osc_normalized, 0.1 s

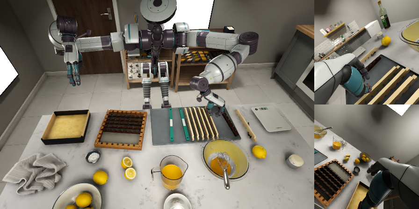R 572 -475 363, 1 -1 -100, 100 0 1, 119, tips 21 -14 152, 30 130 154, 6 130 155. L 682 311 81, 2 7 -100, -24 -97 -8, 15, tips 22 -40 153, 30 -75 154, 6 -76 154. Base. Camera 1414 -140 913, -71 8 -70, 10 99 0

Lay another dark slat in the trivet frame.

[0.000, 0.000, 0.000, 0.000, 0.000, 0.000, -1.00, 0.000, 0.000, 0.000, 0.000, 0.000, 0.000, 0.000, 0.000, 0.000, -0.008, 0.146, -0.007, 0.000, -0.003, 0.090, 0.75, 0.000, 0.000, 0.000, 0.000, 0.000, 0.000, 0.000, 0.000, 0.000, 0.000, 0.000, 0.000]
